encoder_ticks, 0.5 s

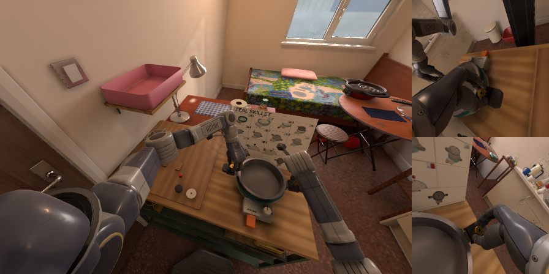R joints 38 39 -62 94 -2 -106 77, 519 -271 105, 0 0 -100, 54 -84 0, 20, tips 16 27 125, 24 62 126, 6 64 126, -10 43 56, -22 42 51. L joints 5 71 -73 38 101 -95 -104, 519 13 105, 0 0 -100, 71 70 0, 20, tips 14 -28 125, 25 -63 127, 7 -63 126, -10 -43 56, -22 -41 51. Torso joints 609. Base. Camera 113 23 675, 69 21 -69, 30 -96 0
2480,2496,1348,3118,2020,845,2918,20,16,27,125,24,62,126,6,64,126,-10,43,56,-22,42,51,2108,2861,1216,2485,3202,972,860,20,14,-28,125,25,-63,127,7,-63,126,-10,-43,56,-22,-41,51,609,0,0,2048

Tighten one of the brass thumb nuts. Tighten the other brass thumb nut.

2592,2473,1298,3182,2085,968,2709,34,15,23,125,24,71,125,6,71,125,-10,41,60,-22,40,56,2200,2819,1222,2629,3171,1081,1078,33,15,-23,124,24,-71,125,7,-71,125,-10,-41,61,-21,-40,55,610,0,0,2048
